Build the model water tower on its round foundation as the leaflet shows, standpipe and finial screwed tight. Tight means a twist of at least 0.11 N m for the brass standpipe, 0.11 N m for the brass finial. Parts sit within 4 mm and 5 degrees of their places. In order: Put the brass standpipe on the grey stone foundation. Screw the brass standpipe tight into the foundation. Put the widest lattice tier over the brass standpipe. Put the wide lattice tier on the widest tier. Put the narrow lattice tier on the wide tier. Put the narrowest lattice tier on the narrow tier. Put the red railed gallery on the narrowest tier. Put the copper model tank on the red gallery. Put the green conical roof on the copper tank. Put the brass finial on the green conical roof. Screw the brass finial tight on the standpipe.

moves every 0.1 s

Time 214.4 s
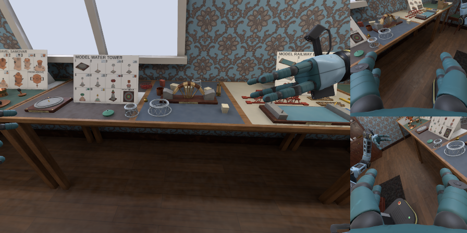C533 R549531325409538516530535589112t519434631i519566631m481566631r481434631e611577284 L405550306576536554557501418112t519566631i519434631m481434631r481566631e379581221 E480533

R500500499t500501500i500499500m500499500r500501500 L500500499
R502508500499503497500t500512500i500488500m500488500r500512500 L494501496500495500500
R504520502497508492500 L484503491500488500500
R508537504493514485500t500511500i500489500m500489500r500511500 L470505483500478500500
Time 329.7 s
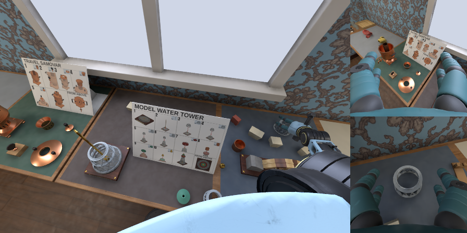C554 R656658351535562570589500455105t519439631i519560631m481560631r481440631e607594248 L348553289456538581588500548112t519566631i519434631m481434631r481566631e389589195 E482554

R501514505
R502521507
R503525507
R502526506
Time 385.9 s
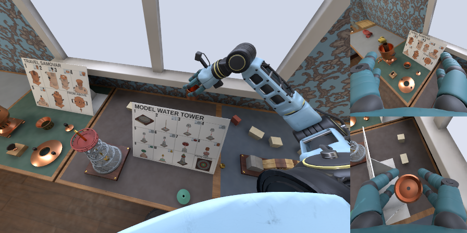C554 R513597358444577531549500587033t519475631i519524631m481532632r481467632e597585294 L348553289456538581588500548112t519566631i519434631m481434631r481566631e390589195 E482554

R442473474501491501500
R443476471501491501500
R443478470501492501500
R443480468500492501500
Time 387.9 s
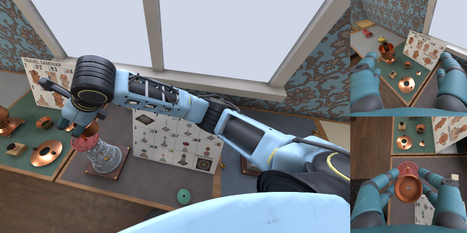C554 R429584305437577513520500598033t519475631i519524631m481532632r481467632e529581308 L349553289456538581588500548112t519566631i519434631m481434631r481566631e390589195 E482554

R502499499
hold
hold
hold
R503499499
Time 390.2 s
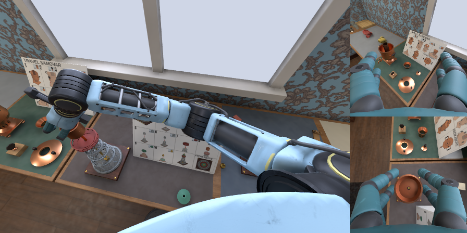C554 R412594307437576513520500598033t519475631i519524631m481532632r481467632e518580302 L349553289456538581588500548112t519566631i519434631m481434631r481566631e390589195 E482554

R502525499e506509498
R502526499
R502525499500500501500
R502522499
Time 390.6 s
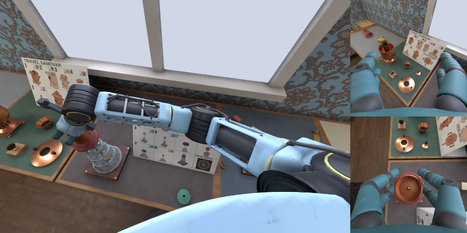C554 R412603307436576513520500598033t519475631i519524631m481532632r481467632e520584301 L349553289456538581588500548112t519566631i519434631m481434631r481566631e390589195 E482554

R502517499
R501510499
hold
hold
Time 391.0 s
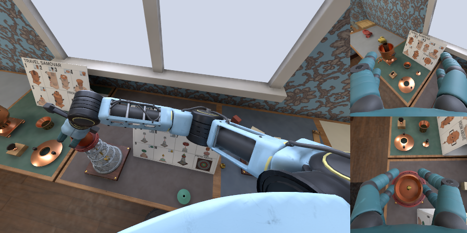C554 R412607307436576513520500598033t519475631i519524631m481532632r481467632e521586301 L349553289456538581588500548112t519566631i519434631m481434631r481566631e390589195 E482554

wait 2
R501501500
R501502500
R501503500500500499500
R501503500
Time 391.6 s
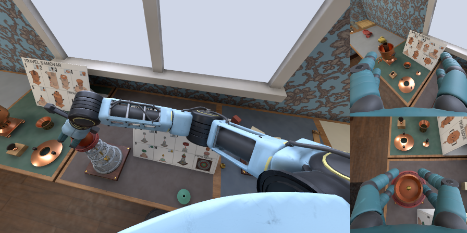C554 R412607307436576513520500598033t519475631i519524631m481532632r481467632e521586300 L349553289456538581588500548112t519566631i519434631m481434631r481566631e390589195 E482554

R501504499
R501503499
R502502499
hold
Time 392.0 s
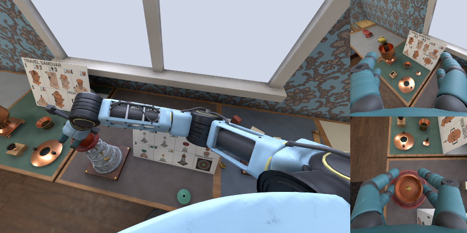C554 R412609307437577513520500598033t519475631i519524631m481532632r481467632e521586300 L349553289456538581588500548112t519566631i519434631m481434631r481566631e390589195 E482554

hold
hold
Rt500486500i500514500m500467488r500534488
Rt500479500i500522500m500475492r500526492
Ri500520500m500477493r500524493
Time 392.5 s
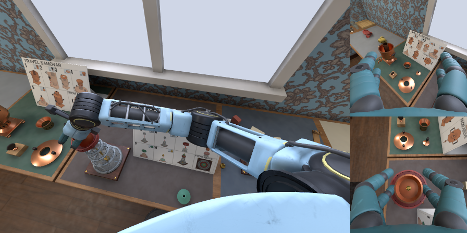C554 R412609307437577513520500598061t519461632i519537631m481533632r481467632e521586300 L349553289456538581588500548112t519566631i519434631m481434631r481566631e390589195 E482554

Rm500480494r500522494
Rm500482495r500519495
Rm500484496r500517496
Rm500486497r500514497
Rm500488497r500512497
Rm500491498r500510498
Rm500493499r500507498
R501499499m500495499r500505499
Rm500497500r500503500
Rm500499500r500501500
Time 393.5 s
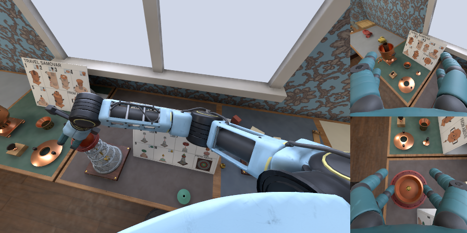C554 R412609307437577513520500598075t519454631i519546631m481535631r481466631e521586300 L349553289456538581588500548112t519566631i519434631m481434631r481566631e390589195 E482554

Rm500502500r500498500
Rm500504500r500496500
Rm500505500r500494500
Rm500507500r500492500
Rm500508500r500492500
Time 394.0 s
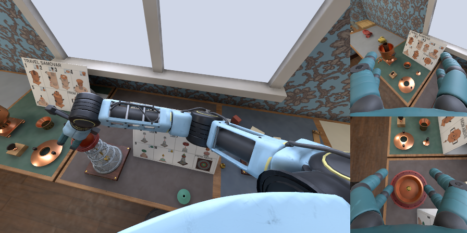C554 R412609307437577513520500598075t519454631i519546631m481540631r481459631e521586300 L349553289456538581588500548112t519566631i519434631m481434631r481566631e390589195 E482554

Rm500507500r500493500
hold
hold
hold
R506492499t500497500i500503500m500503500r500497500
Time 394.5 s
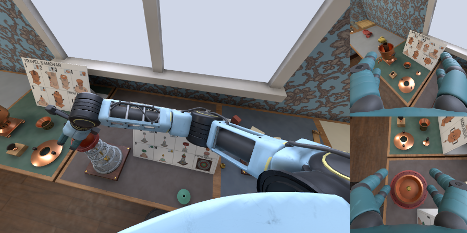C554 R412609307437577513520500598075t519454631i519546631m481546631r481454631e521586300 L349553289456538581588500548112t519566631i519434631m481434631r481566631e390589195 E482554

R510485498
R516474496
R522469495500499500500t500501500i500499500m500500501r500501500
R530472493500495501500t500501500i500499500m500499500r500501500e520498514
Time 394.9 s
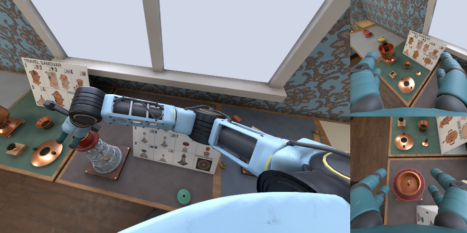C554 R416602306437576513520500598080t519452631i519548631m481548631r481452631e524586302 L349553289456538581588500548112t519566631i519434631m481434631r481566631e390589195 E482554

R539481492500489501500m500499500
R550502489500481502500
R559521487500474502500
R564535485500471503500
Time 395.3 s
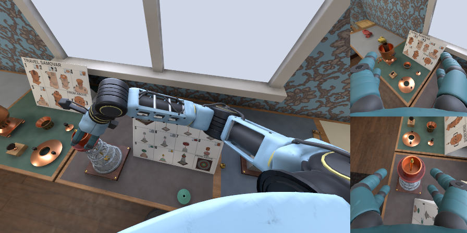C554 R431600303434575502502500600078t519453631i519547631m481547631r481453631e538589306 L349553289456538581588500548112t519566631i519434631m481434631r481566631e390589195 E482554

R565541483499471503500
R564544481499473502500
R563544479499475502500
R562545478499478502500
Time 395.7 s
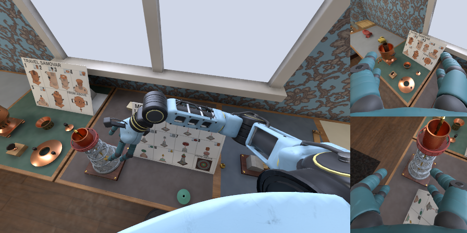C554 R452614297434572481471499596078t519453631i519547631m481547631r481453631e562596303 L349553289456538581588500548112t519566631i519434631m481434631r481566631e390589195 E482554

R562545477498480502500
R561545475498483501500
R560545473498485501500
R559546470499487501500
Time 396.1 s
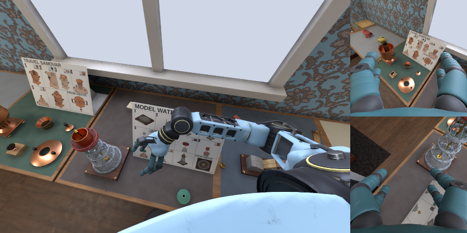C554 R472629289438571466452499588078t519453631i519547631m481547631r481453631e582597296 L349553289456538581588500548112t519566631i519434631m481434631r481566631e390589195 E482554

R558546468499490501500
R557546467499492501500
R556546466
R555547465
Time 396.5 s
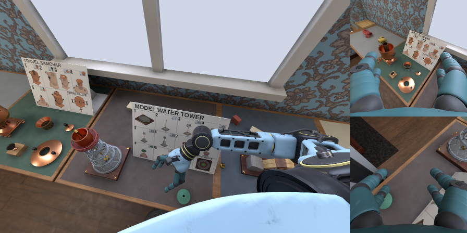C554 R491645279440569460444499583078t519453631i519547631m481547631r481453631e598592286 L348553289456538581588500548112t519566631i519434631m481434631r481566631e390589195 E482554

R553546466499500500500
R546541470499501500500
R537532477500502499500
R523520486
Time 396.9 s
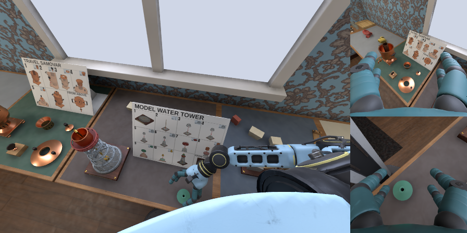C554 R507659269439569460444500583078t519453631i519547631m481547631r481453631e607586279 L348553289456538581588500548112t519566631i519434631m481434631r481566631e389589195 E482554

R511510493
hold
R501501499500500500500
hold
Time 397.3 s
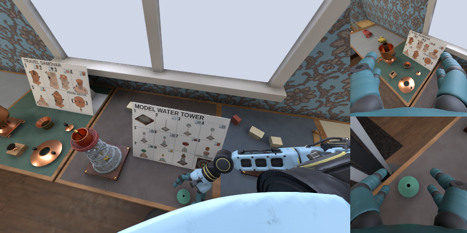C554 R510661267440569461445500584078t519453631i519547631m481547631r481453631e609585278 L348553289456538581588500548112t519566631i519434631m481434631r481566631e390588195 E482554

hold
R501499499
R500504498
R498514497
R497521496
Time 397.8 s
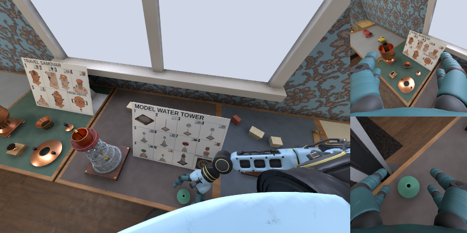C554 R509664267440569460445500583078t519453631i519547631m481547631r481453631e608586277 L348553289456538581588500548112t519566631i519434631m481434631r481566631e389589195 E482554

R496523496e490513500
R496521496t500504500i500495500m500495500r500505500
R496520497
R497516497t500504500r500505500
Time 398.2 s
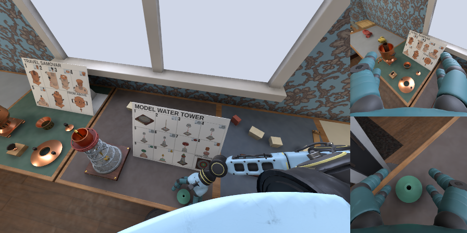C554 R508671266440569460445500583072t519456631i519544631m481543631r481456631e604591277 L348553289456538581588500548112t519566631i519434631m481434631r481566631e390589195 E482554

R499510498t500500499i500498500m500499500r500502500
R500504499t500506500i500491500m500491500r500510500
Rt500500499i500499500m500499500r500501500
R501500500500500500500t500508500i500488499m500488499r500513499
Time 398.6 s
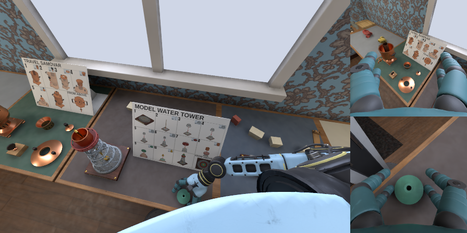C554 R507673265440569460445500584064t519459631i519539631m481539631r481462631e603593277 L348553289456538581588500548112t519566631i519434631m481434631r481566631e390589195 E482554

Rt500504500i500496500m500496500r500504500
Rt500513500i500489500m500489500r500511500
Rt500511500i500495500m500501500r500499500
Rt500505500i500495500
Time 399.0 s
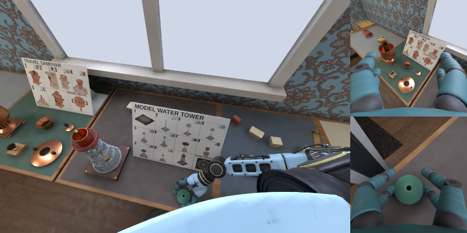C554 R507673265440569460445500584043t519471631i519530631m481537631r481464631e603593277 L348553289456538581588500548112t519566631i519434631m481434631r481566631e390589195 E482554

Rt500501500i500497500m500496500r500504500
Rt500510497i500481495m500478496r500521496
Rt500521493i500467488m500463489r500536489
Rt500525490i500463482m500457483r500543483
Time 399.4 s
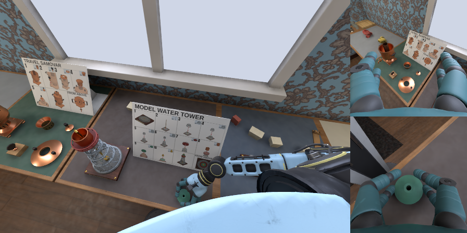C554 R507673265440569460445500584010t519484627i519510626m481534631r481466631e603593277 L348553289456538581588500548112t519566631i519434631m481434631r481566631e390589195 E482554

Rt500513495i500480490m500463487r500537487
Rt500485506i500523508m500492500r500508500
Rm500491500r500509500
Rm500489500r500511500
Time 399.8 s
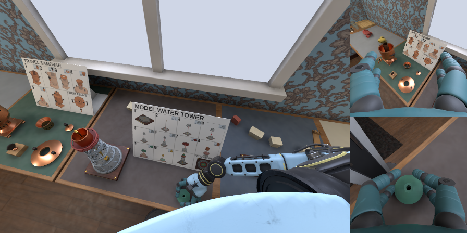C554 R507673266440569460445500584026t519477631i519519629m481535632r481465632e603593277 L348553289456538581588500548112t519566631i519434631m481434631r481566631e390589195 E482554

Rm500487499r500513499
Rt500498500m500485498r500514498
Rm500484498r500516498
Rm500483497r500517497
Rm500481496r500518497
R500496499m500480496r500520496
R500488499m500479495r500521496
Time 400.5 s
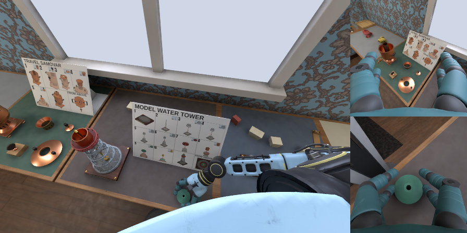C554 R507673265440569460445500583037t519473631i519526631m481534632r481466632e603593277 L348553289456538581588500548112t519566631i519434631m481434631r481566631e390589195 E482554

R499475500500501500500m500478495r500522495
R497463501500502500500m500476494r500524495
R488456506500504500500m500475494r500525494
R474453513500507501500m500474494r500526494
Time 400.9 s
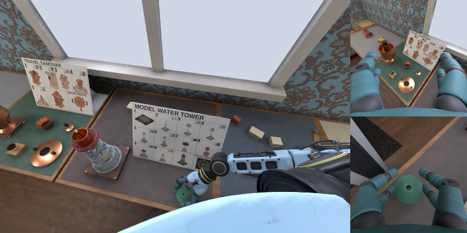C554 R506662266439570462447500585037t519473631i519526631m481534632r481466632e606588278 L348553289456538581588500548112t519566631i519434631m481434631r481566631e390589195 E482554

R461454519500509501500m500473493r500527493
R454455522500511501500m500472492r500529492
R451457523500512501500m500471492r500530492
R450457524500512501500m500470491r500531491
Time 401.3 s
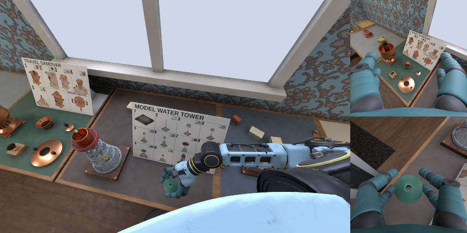C554 R491647273435569469457500590037t519473631i519526631m481534632r481466632e601592281 L348553289456538581588500548112t519566631i519434631m481434631r481566631e390589195 E482554

R450457524500512501500m500469490r500532490
R451456523500513501500m500468490r500533490
R451455523500513501500m500467489r500534489
R452455522500514500500m500466488r500535488
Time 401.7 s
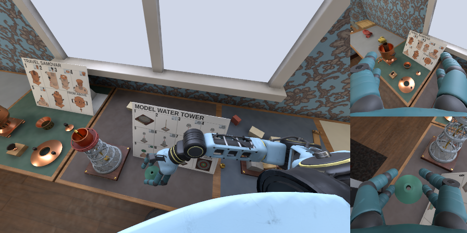C554 R474633282431569478470500595037t519473631i519526631m481534632r481466632e588601286 L348553289456538581588500548112t519566631i519434631m481434631r481566631e390589195 E482554

R453454522501514500500m500465488r500537488
R453453521501514501500m500464487r500538487
R454452521501515501500m500463487r500539486
R454452520500515501500m500462486r500540485
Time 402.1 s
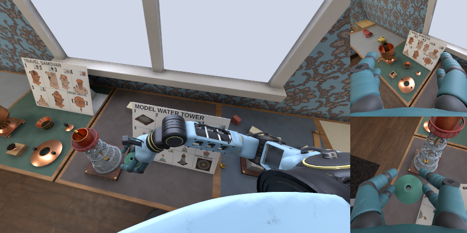C554 R458617289428569490486500599037t519473631i519527631m481533632r481466632e569605291 L349553289456538581588500548112t519566631i519434631m481434631r481566631e390589195 E482554

R454452521500515501500m500461485e437493520
R453453521500515501500m500460485r500542484e437487519
R453455522501515501500m500459484r500542483
R451457523501516501500r500543483
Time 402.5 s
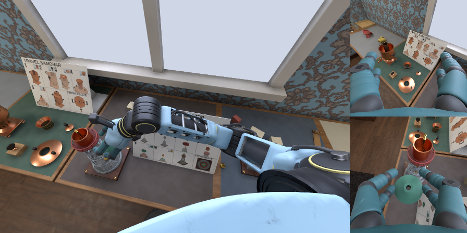C554 R441602297428569502503500600037t519473631i519527631m481533632r481466632e548602298 L349553289456538581588500548112t519566631i519434631m481434631r481566631e390589195 E482554

R455461522501515501500m500458483
R461469519501513501500m500457483r500544482
R473478513501509501500m500456482
R486488507
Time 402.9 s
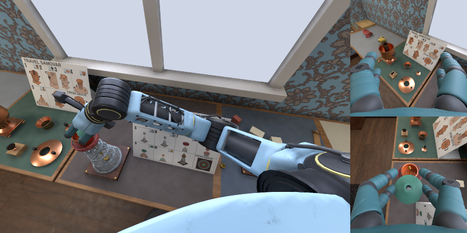C554 R426590304429569514519500598037t519473631i519527631m481533632r481466632e530593299 L349553289456538581588500548112t519566631i519434631m481434631r481566631e390589195 E482554

R496495503
hold
hold
hold
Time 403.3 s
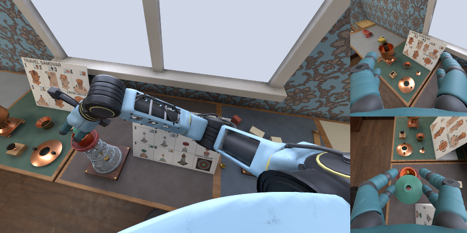C554 R426589305429568515520500598037t519473631i519527631m481533632r481466632e529593299 L349553289456538581588500548112t519566631i519434631m481434631r481566631e390589195 E482554

hold
hold
R494500501
R486500502
R475501504500500499500
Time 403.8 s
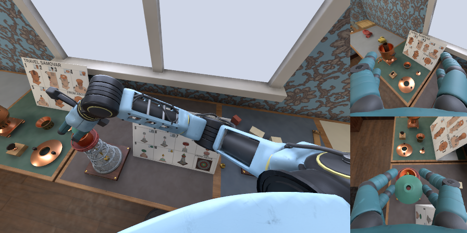C554 R423590305429569515520500598037t519473631i519527631m481533632r481466632e527592299 L349553289456538581588500548112t519566631i519434631m481434631r481566631e390589195 E482554

R468502505
R472506504
R481510503
R491514501
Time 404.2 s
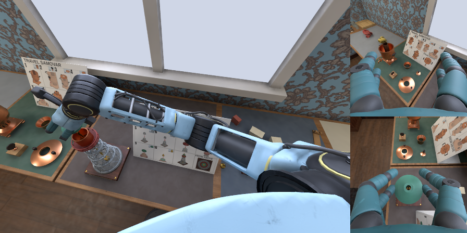C554 R414592307430570515520499598037t519473631i519527631m481533632r481466632e521589298 L349553289456538581588500548112t519566631i519434631m481434631r481566631e391589195 E482554

R498515500500500501500
R501517499
R501519499
R501519499
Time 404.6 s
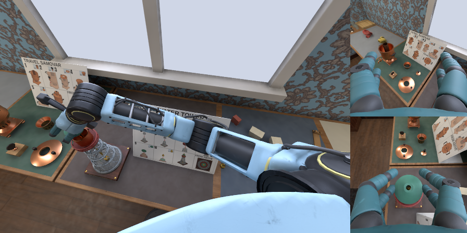C554 R413597307429569515520500598037t519473631i519527631m481533632r481466632e521591296 L349553289456538581588500548112t519566631i519434631m481434631r481566631e390589195 E482554

R501516499e504504499
R502510499
hold
hold
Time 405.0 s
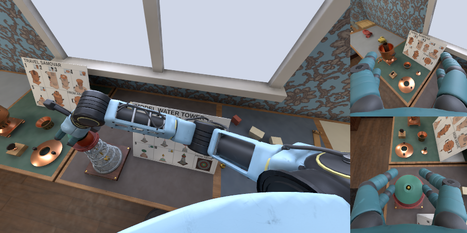C554 R413602307429569515520500598037t519473631i519527631m481533632r481466632e523593296 L349553289456538581588500548112t519566631i519434631m481434631r481566631e390589195 E482554

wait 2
R501500500
R501502500
R501504500
R502505500
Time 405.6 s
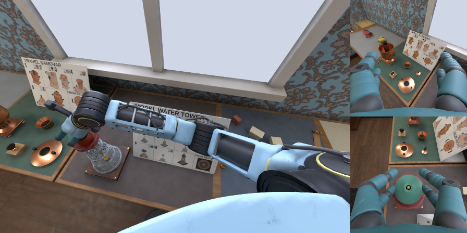C554 R413603307429569515520500598037t519473631i519527631m481533632r481466632e523593296 L349553289456538581588500548112t519566631i519434631m481434631r481566631e390589195 E482554

R502505499
R502504499
R501503499
hold
